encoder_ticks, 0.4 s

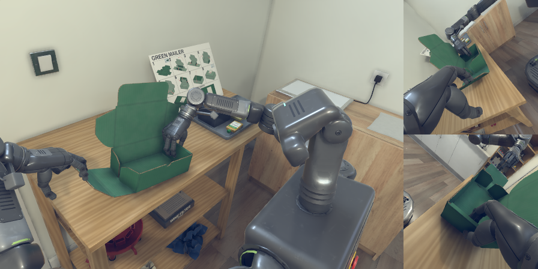R joints 97 37 -81 72 127 -75 -64, 559 -115 899, -3 16 -99, -9 98 16, 9, tips 17 32 124, 23 55 124, 6 56 123, -10 43 53, -22 42 51. L joints 94 44 -50 61 115 -102 -62, 556 274 1007, 0 -18 -98, 0 98 -18, 68, tips 15 -5 124, 24 -88 126, 6 -89 126, -10 -41 66, -21 -40 58. Torso joints 182. Base. Camera 10 451 1531, 50 -66 -56, -75 -65 9
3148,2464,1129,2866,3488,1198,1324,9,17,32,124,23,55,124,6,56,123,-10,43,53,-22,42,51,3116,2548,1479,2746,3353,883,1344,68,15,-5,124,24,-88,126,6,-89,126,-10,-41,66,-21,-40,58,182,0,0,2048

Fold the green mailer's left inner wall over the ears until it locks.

3131,2458,1124,2856,3493,1198,1317,0,16,44,120,22,55,123,5,56,123,-10,43,56,-22,42,51,2984,2592,1488,2765,3380,956,1240,68,15,-5,125,24,-88,126,6,-89,126,-10,-41,66,-21,-39,59,181,0,0,2048
